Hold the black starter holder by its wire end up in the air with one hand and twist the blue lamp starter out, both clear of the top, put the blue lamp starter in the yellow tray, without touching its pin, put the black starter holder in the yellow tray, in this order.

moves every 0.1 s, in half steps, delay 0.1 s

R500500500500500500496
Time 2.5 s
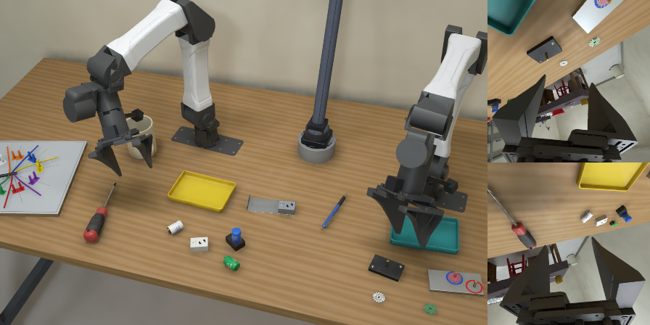C542 R428737503519584449598484511075 L578740448471579445547462420075

R510498490497498503500
R526492475493496510495
R551488449484490515500
R581482423476482521495
R611480404469472522500
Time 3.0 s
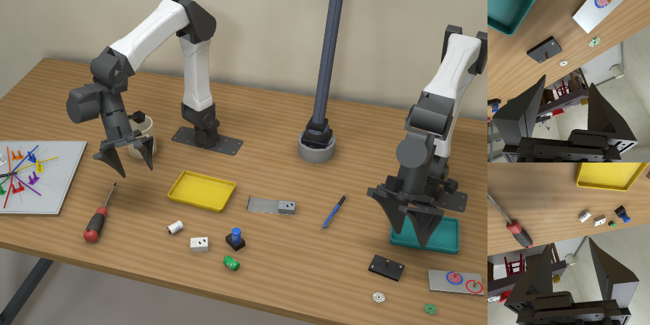C542 R435737498520582447598489519061 L578740448471579445547462420075

R626482394465466521496
R636492393465462518500
R643504397466462514500
R647520404472462511500
R647536416475464508500
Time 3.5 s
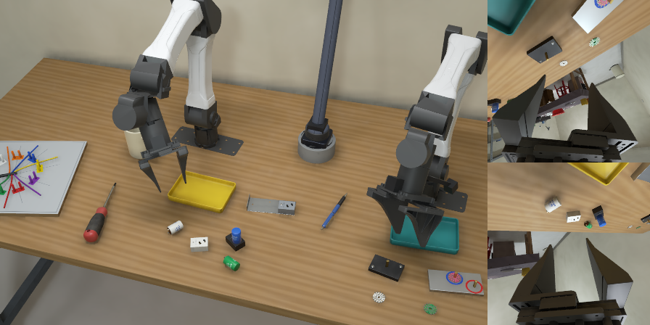C542 R457736484528576441590500543057 L578740448471579445547462420075

R635556431483470506500
R613584450494476503500
R584604473507484501500
R555608496516490501500
R533588504516496501500
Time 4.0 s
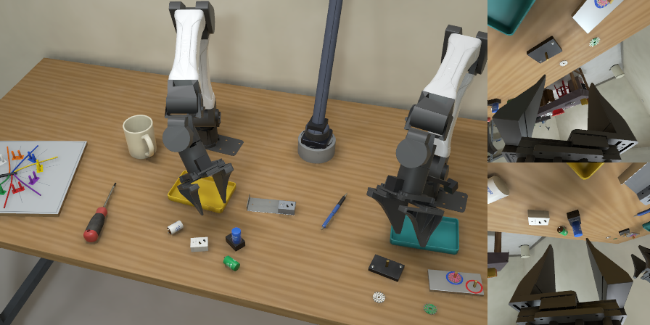C542 R478748477538575445581502559057 L578740448471579445547462420075

R516560504
R507534501
hold
hold
R506514480492500503500
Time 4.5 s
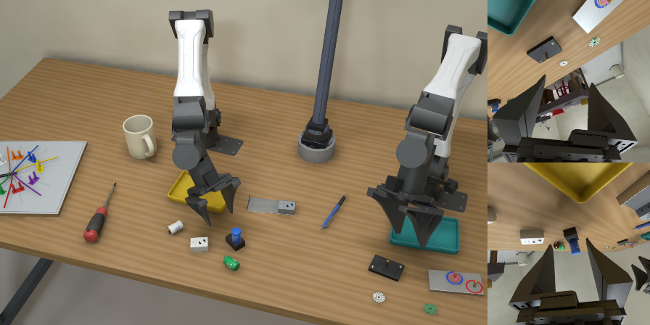C542 R480754477538577449580500559057 L578740448471579445547462420075

R513516453480496506500
R523528441475492508500
R531544441473490510497
R533556453480490508500
R530564470490494507496
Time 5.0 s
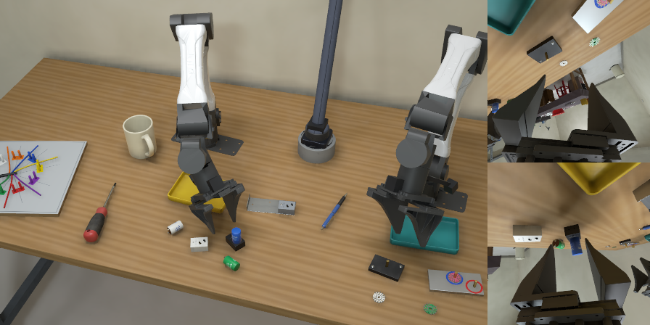C542 R484758471538573443578507562050 L578740448471579445547462420075

R523558483496496504500
R517546489500498503496
R510534493
R508524497501502501500
R507522499501502501460
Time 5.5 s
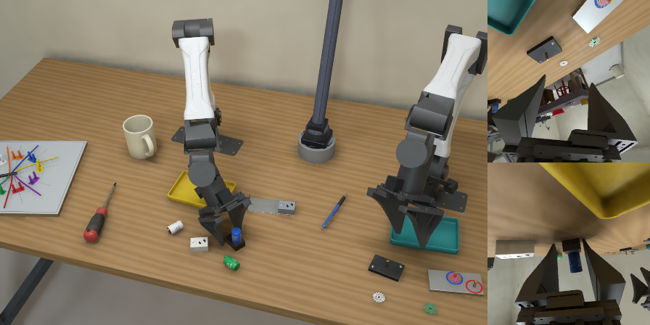C542 R486763469538573443577509563035 L578740448471579445547462420075

R507522499501502501460
R506522506504500501473
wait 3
R499504516510502501500 L487492513510494510500
R494482517510502504500 L473482524520488520495
R487444499497500511500 L455470542532476535500
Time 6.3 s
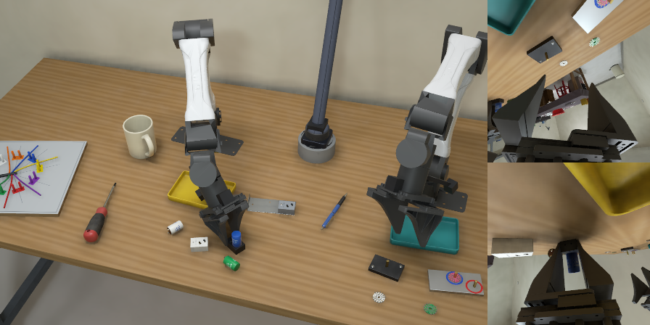C542 R486763468538572442577509563027 L578740448471579446548463420070

R479404476480500520500 L436452555542468548500
R478362449453500530500 L416432555548462557500
R485328425428498535500 L406416553552460561496
R495316421411498541500 L397402549558460564500
R503316426404500542500 L387388545559460565500
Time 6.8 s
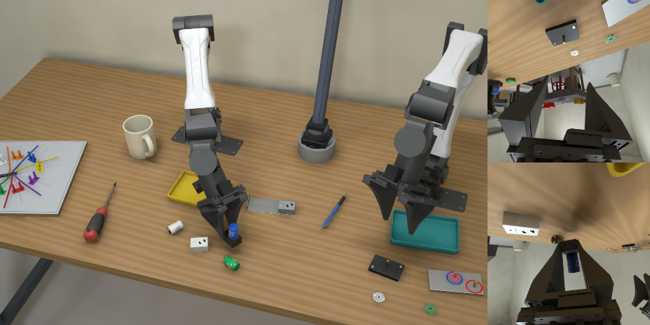C542 R484748464531566431575528560027 L567729453458579454567492426066

R505320434399504541500 L381380542565458565500
R504330448404508539500 L377376543570458563495
R503342460408514535500 L374378543579458560500
R506348469414518532500 L373382545586458556500
R510362473418520528500 L377388546592458550500
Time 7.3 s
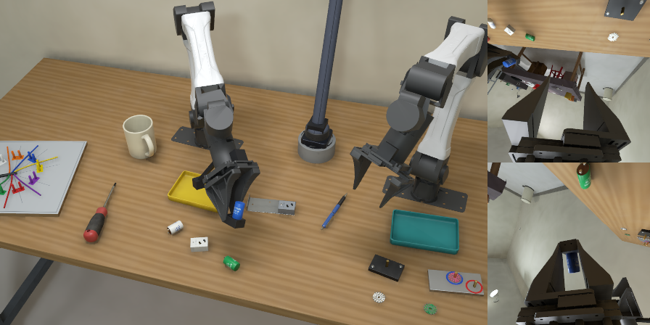C542 R487726457522537410566562542027 L550711455442574465575531442061

R513380479426522525500 L378394545595458544500
R516404479436522521500 L380402538593460540500
R518428476448520518500 L380410524589462536500
R526454472460516514500 L377426504571470531500
R530476473 L376446485552476527500
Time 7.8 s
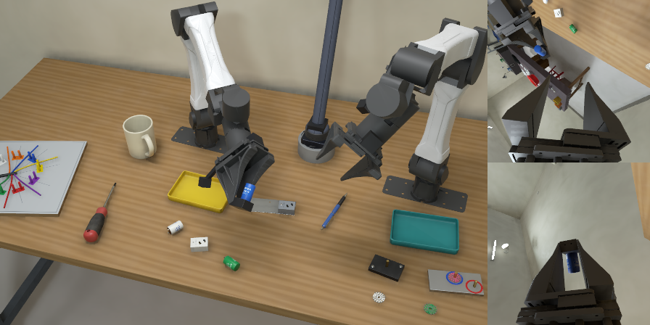C542 R491710453513506401560579513027 L531694458430569481571566476061

R528482477482508507500 L384482480
R524478482 L395516480524492510500
R516470485 L417542487517496503500
R511464486 L438554494513500499500
L458544497508500497500
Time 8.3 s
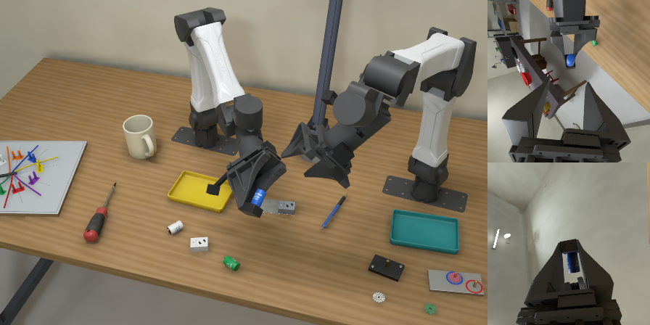C542 R495712450510502401557582507027 L515694456427568490568573495061

R506470492490502499500
hold
hold
R503488494497500500500 L475518491506498503493
R501496496 L460522489511496509487
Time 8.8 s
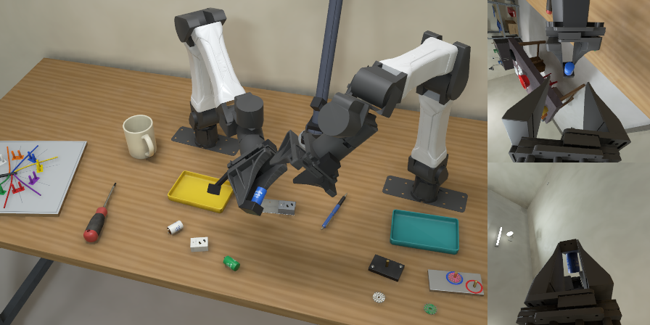C542 R495710450509500400557582505027 L512696456427568491568573496061

R500496494499500499500 L445538484516494510500
L436554481521492510485
L438568486523494506500
R501496496 L446572491521498502500
L458564497516500499500
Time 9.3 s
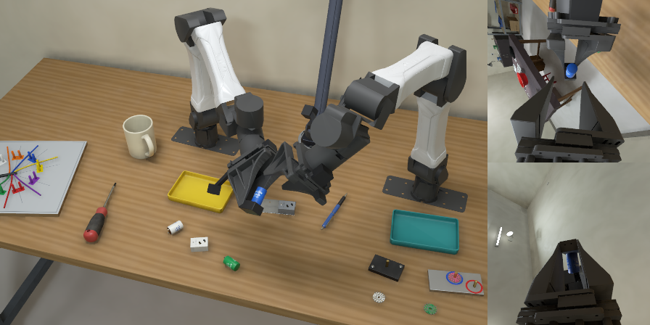C542 R495710450509500400557582505027 L505703453426567493566575504046

L469550503513502499500
L477534506
hold
L486516506506502500500
hold
